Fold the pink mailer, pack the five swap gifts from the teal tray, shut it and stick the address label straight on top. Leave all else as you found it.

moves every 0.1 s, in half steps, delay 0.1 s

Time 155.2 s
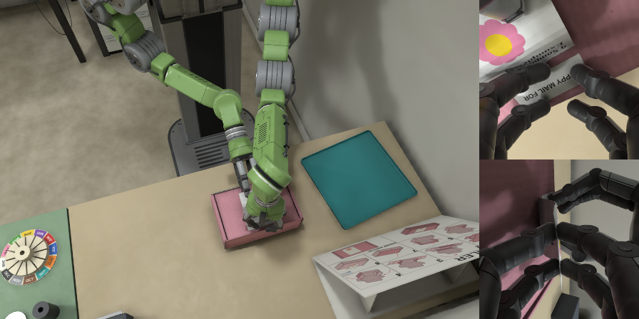C562 R513732353528536411511407466000t518493646i518504646m482506646r482495647e434703453 L520739334501600496597498477015t518516646i518485646m482485646r482516646e526687413

hold
Lm500498501
Li500498501
hold
Li500498501m500498501
R502498500 Lm500497501
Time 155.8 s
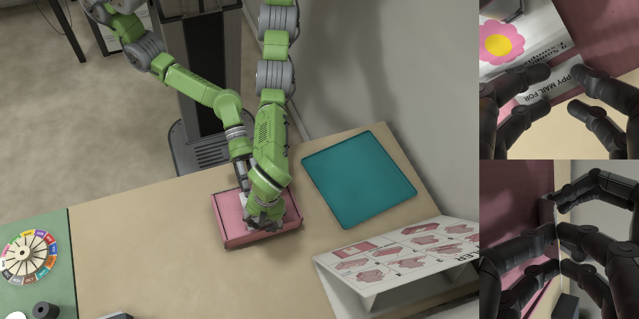C562 R513732353528536411511407466000t518493646i518504646m482506646r482495647e434703453 L520739334501600495597498477015t518516646i518485646m482485646r482516646e526687413

Li500497501
hold
Lm500497502
Li500499501m500499501r500499500
Rt500504498i500492496m500491496r500510495 Lt500496499i500505499m500505499r500494498
R502498500498500500500t501500500i500499500m500499500r500501500 Lt500500501i500499501m500499501r500500501
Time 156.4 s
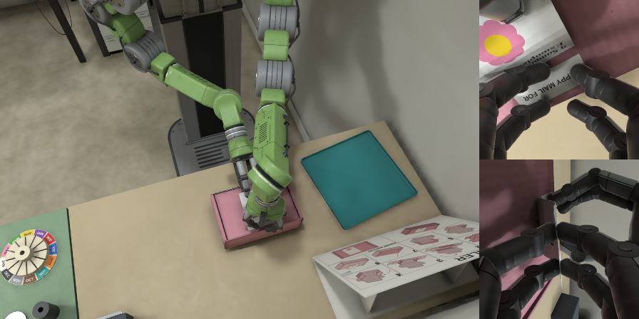C562 R514732352528536411511407466000t518493646i518504646m482506646r482495647e434703453 L521739334501600495597498477015t518516646i518485646m482485646r482515646e526687413

Rt500499500i500501500m500501500r500499500 Lr500502501
R502498502498498500500t500498500i500502500m500502500r500499500 Lt500502501r500503501
R502498502496498499500t500498500i500502500m500502500r500498500 Li500496501m500496501
R502498502t500497500i500503500m500503500r500497500 Lt500503501m500496502
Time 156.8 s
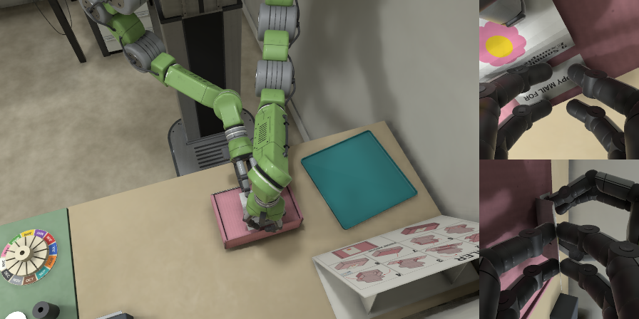C562 R514731352528535411511406467000t518491647i518506646m482508647r482494647e434703453 L520739334501600495597498477012t518514646i518486646m482486646r482515647e526687413

R502498502498500500500t500491500i500510500m500508500r500488500 Li500496502
R502498502498500498500t500483500i500515500m500513500r500481499 Li500496502m500496502
R502496502t500477499i500519500m500517500r500475498 Li500496502m500495502
R502496502498500500500t500473498i500520500m500519500r500472497 Li500495502
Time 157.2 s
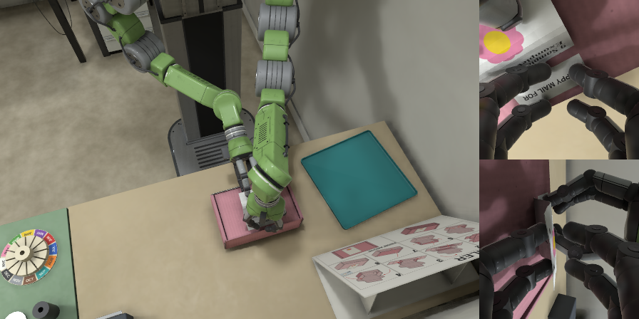C562 R514731353529533410510406468015t518482646i518514646m482515646r482484647e433704454 L521739334501600495597498477014t518515647i518485646m482486646r482516647e526687413

R502496502496500499500t501472497i500520500m500520500r500471496 Lt501502500
Rt501477497i500515500r500476496 Lm500495502
R502500502498500500500m500509500r500482498 Li500495502
Rt501493499r500487499 Lt499500500i500494502m500494502
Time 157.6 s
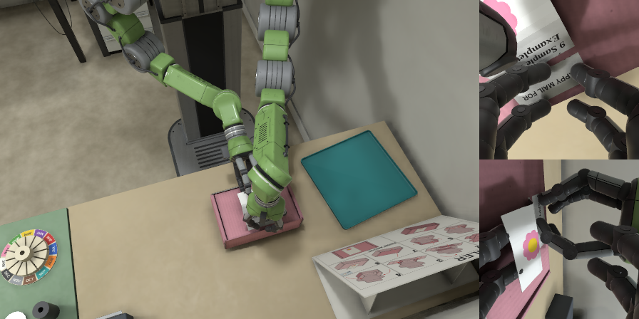C562 R514729352529531409509405471073t518449644i518538647m482537647r482455643e433704454 L521739334501600495597498477016t519517647i518485646m482485646r482516647e526687413

R501506504498500500500t500506502i500493499m500493499r500504502 Lt499499500
Rt500515503i500485498m500485498r500516502
R499506504498500498500t500520502i500479496m500479496r500523500 Lt500499500
Ri500485497m500485497 Li500494502
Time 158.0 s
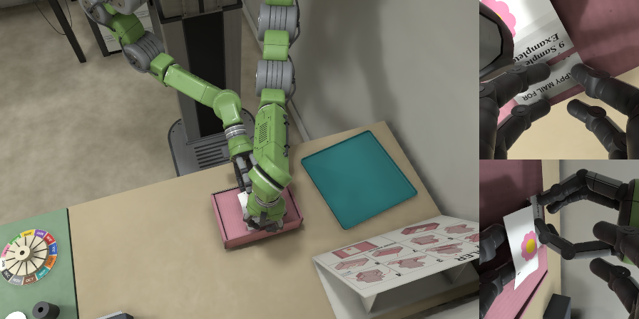C562 R514730353529530409510405472065t519453645i518534646m482533646r482458645e433704454 L521739333501600495597498477016t518517647i518485646m482485646r482516647e526687413

Rt500500501i500513502m500513502r500494502
Rm500519503r500485502 Lm500497501
Rr500483502
Rr500489500
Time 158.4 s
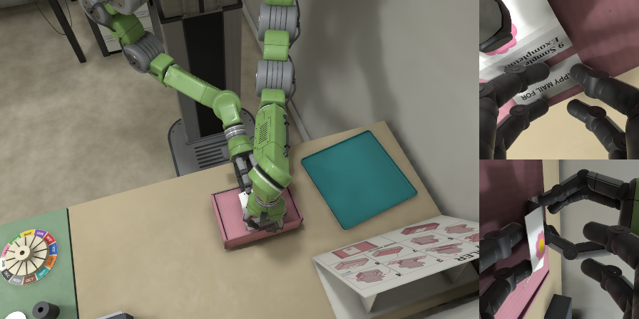C562 R514730353529529409509404472055t519462647i518533646m482532646r482465647e432705454 L521739333501600495597498477016t518516647i518484646m482483647r482516647e526687413

Rr500493500 Lm500498501
Rr500496500
R499500504
R498500510r500498500
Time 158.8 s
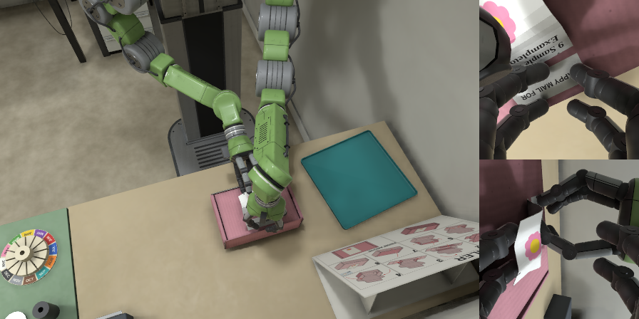C562 R514730353529529409509404472063t519460647i518539647m482540646r482457647e432704454 L521739333501600495597498477016t518516647i518484646m482483647r482516647e526687413

R494498517
R491498523r500499500 Lm500499501
R493500527
R492500531r500500499
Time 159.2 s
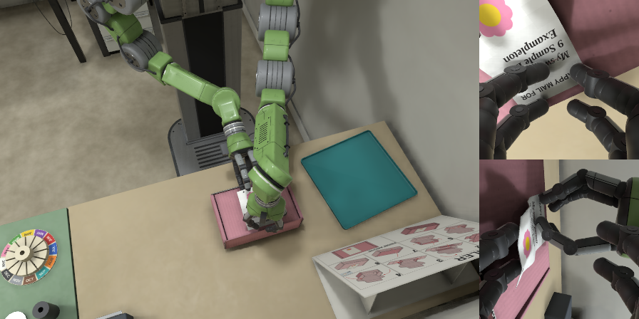C562 R513729356529529409509404472063t519460647i518540647m482540646r482457648e430704455 L521739334501600496597498477016t518516647i518484647m482483647r482516647e526687413

R489500536
R488498540r500500498 Li500498502m500501500
R489496536 Li500499501
R493498523r500502499 Li500500501m500501499
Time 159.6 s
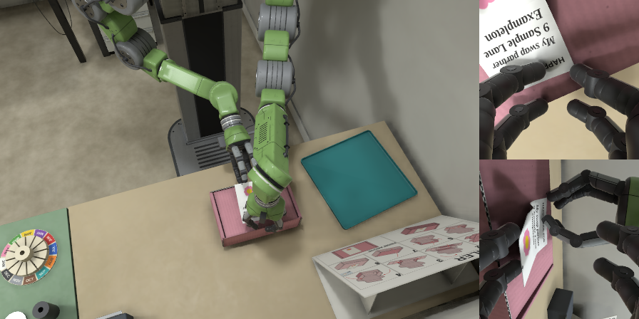C562 R511730362530529409509404473064t519460647i518540647m482540646r482457647e425704457 L520739334501600496597498477019t518516647i518481647m482482648r482516647e526687412

Li500501501m500501499
Rr500503499 Li500502501
Li500503501
Rr500503499 L505506503i500504501
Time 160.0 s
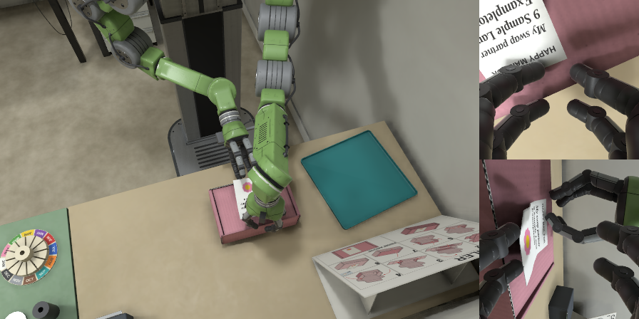C562 R510730365529529409509404473064t519460647i518540647m482540646r482458647e423704458 L520739334501600496597498477020t518516647i518480647m482484647r482516647e526686412

R502498500 L511492506500498500500i500504500
L518476512499496504500i500505500
R502496500 L530472524501486515500i500503499
R502496502500502500500r500501500 L541482539503474523500i500501499
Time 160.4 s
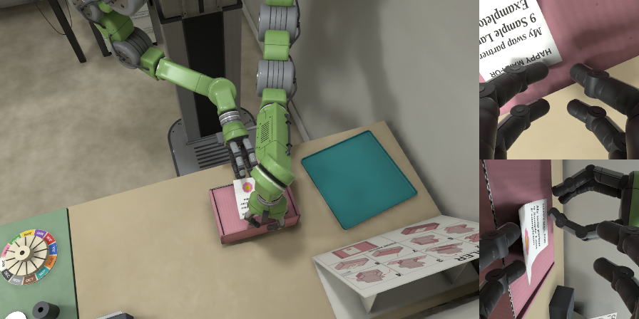C562 R510730364529529409509404472064t519460647i518540647m482540646r482461646e424704458 L522737334499600496598500478016t518516647i518483648m482484647r482516647e527687413

R502498500500506502500 L548492544506470530500
R504498499499510504500 L549496542506470532500
R504500499499512504500 L545502540506472530500i500499500
R504498499499514504500 L538510534505476524500
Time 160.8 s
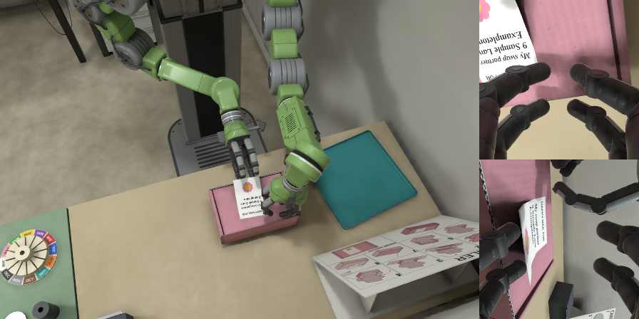C562 R510729364524529407509404472064t519460647i518540647m482540646r482461646e426704456 L532735344478597497597522501015t518516647i518485647m482484647r482516647e539693421

R502498498499514504500r500499501 L522520521503486515500
R502498498499514504500 L506526509
R502498498499512504500 L500516502
R502498498499512504500
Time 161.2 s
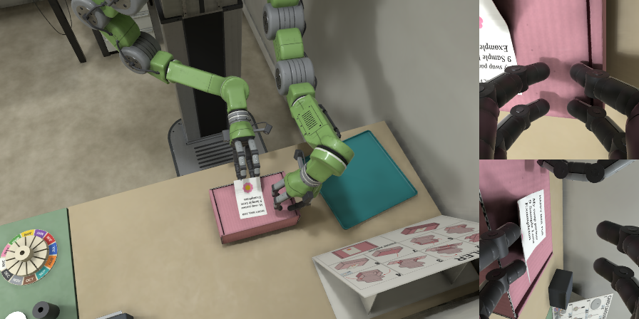C562 R511729363513529405509404472064t519460647i518540647m482540646r482460647e432705453 L536739347469595496594531510015t518515646i518484647m482484647r482515646e542697424

hold
Lr500501500
hold
hold
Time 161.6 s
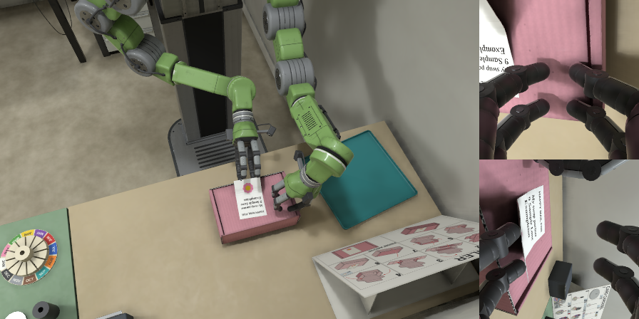C562 R511729363509529405509405472064t519460647i518540647m482540646r482460647e434706452 L536739347469595496595531510015t518515646i518484647m482484647r482515646e542697424

Lr500502501
Lt500502501
R498498502
hold
R498500502 Lr500502501
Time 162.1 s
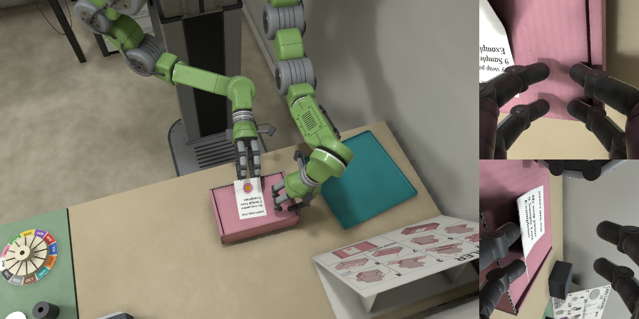C562 R511729363509529405509405472064t519460647i518540647m482540646r482460647e433706452 L536739347469595496595531510015t518515646i518484647m482484647r482515646e542697424

Rr500500499
hold
Rt500503500i500497500m500497500
R498498500500502500500t500505500i500495500m500495500
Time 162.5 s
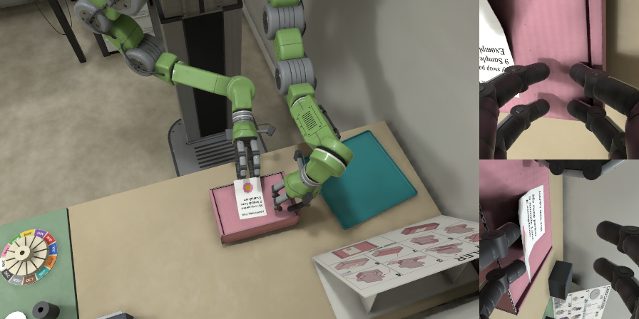C562 R510729363509529405509405472064t519460647i518540647m482540646r482461646e433706452 L536739347469595496595531510015t518516647i518484647m482484647r482515646e542697424

Rr500500501
R498498500502502498500t500505500i500495500m500495500 Lt500502501r500503501
Rt500505500i500495500m500495500
R498500500500502498500t500505500i500495500m500495500
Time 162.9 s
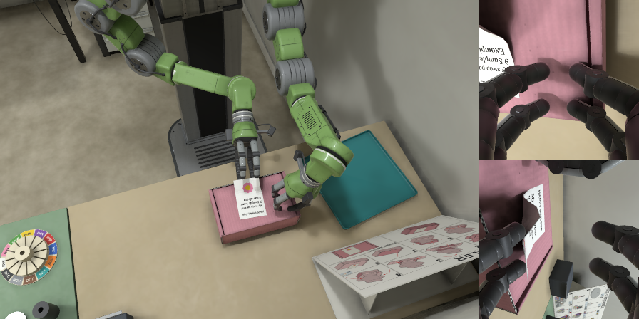C562 R510729363508530405508405471054t519465647i518535647m482535647r482461647e434706452 L536739347469595496595531510015t518515647i518484647m482484647r482515646e542697424

R500502502t500506500i500495500m500495500
R500502502500502498500t500506500i500495500m500495500 Lt500502500
R500502500t500506500i500495500m500495500
R500502500502502498500t500506500i500495500m500495500
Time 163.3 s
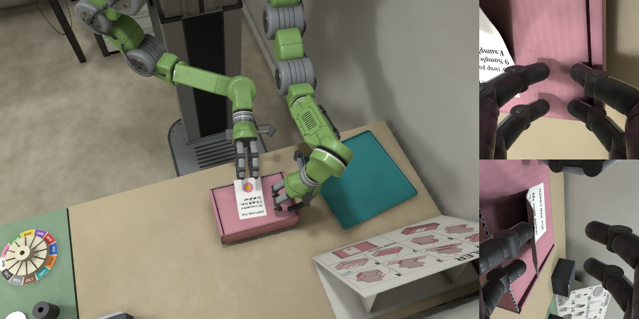C562 R510729363507530405507405470041t519472647i518529647m482529647r482460647e434706452 L536738347469595496595531510015t518516647i518484647m482484647r482516647e542697424

Rt500506500i500495500m500495500 Lt500502501
R500500502500502498500t500506500i500495500m500495500
R498500502500502498500t500506500i500495500m500495500
R498502500t500506500i500495500m500495500 Lr500503501
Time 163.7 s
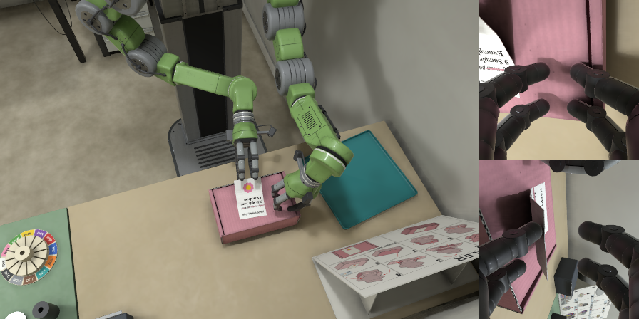C562 R510730363506531405505405469027t519480647i518523647m482523647r482460647e435706452 L536738347469595496595531510016t518516647i518484647m482484647r482516647e542697424

R500502500502502498500t500506500i500495500m500495500
R500502500503502496500t500506500i500495500m500495500
Rt500506500i500495500m500495500
R500500502t500506500i500495500m500495500
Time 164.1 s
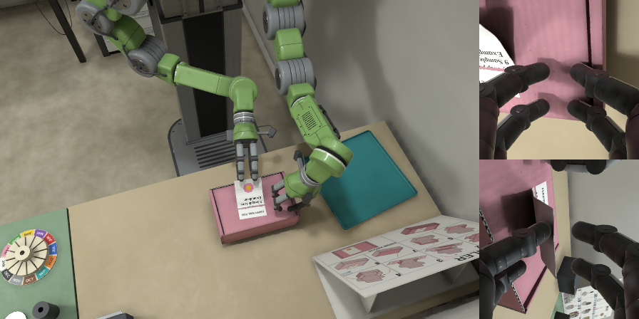C562 R510730363506532406503405468015t519487647i518518647m482518647r482460647e435706451 L536738347469595496595531510016t518516647i518484647m482484647r482516647e542697424

R500500502500502498500t500506500i500495500m500495500
R500502502t500506500i500494500m500495500
R500506502i500494500m500495500
R499506504i500494500m500495500
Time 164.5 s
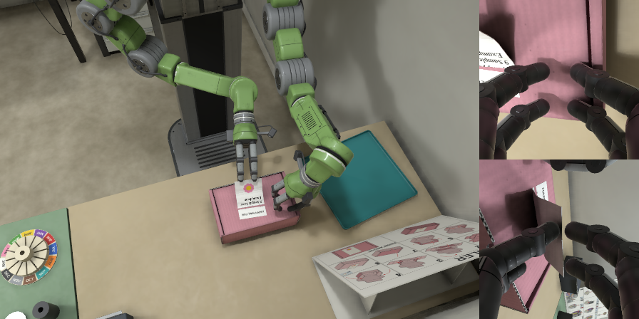C562 R510731363505533406502405468002t519494647i518512647m482512647r482460647e435706451 L536738347469595496595531510016t518516647i518484647m482484647r482516647e542697424

R499506504i500499499m500495500
R499506504m500495500
R499506504t500503498i500495498m500496498r500504499 Lr500503501
Rt500507496i500488495m500491495r500510498
